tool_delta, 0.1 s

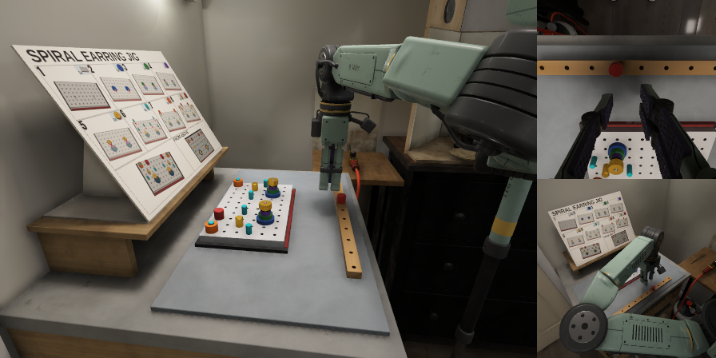R 137 256 623, -1 100 0, -14 0 -99, 35. Base. Camera 345, 0 38 92, 100 1 0

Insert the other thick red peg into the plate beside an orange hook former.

R526487511501501500500 B500500500
